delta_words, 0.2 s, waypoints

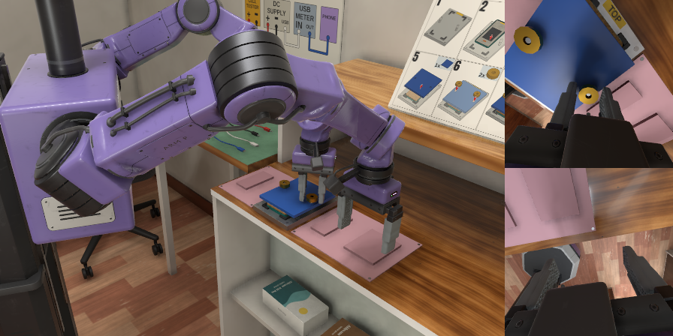R 207 538 758, 0 100 0, 64 0 -77, 94. L 134 600 1001, 0 100 1, 97 1 -24, 35. Base. Camera 654, -1 46 89, 100 2 0

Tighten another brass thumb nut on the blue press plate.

R away 1 L down 1 away 1 cw 31 close 34 B500500500
